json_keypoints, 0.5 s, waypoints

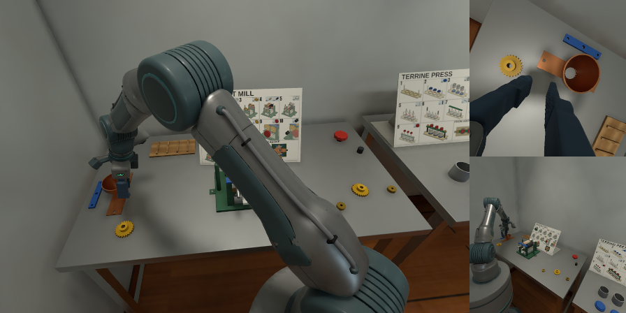R 491 514 105, 4 26 -97, 99 15 7, 29. Base. Camera -79 189 713, 74 -6 -67, -10 -99 -2
{"arm": {"points": [486.3, 483.5, 220.8, 466.5, 510.6, 103.1, 514.6, 517.7, 106.7]}, "base": [0.0, 0.0, 0.000]}

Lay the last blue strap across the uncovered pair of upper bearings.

{"arm": {"points": [486.0, 481.7, 222.2, 466.3, 509.0, 104.4, 514.4, 516.2, 108.2]}, "base": [0.4, 41.9, -0.003]}
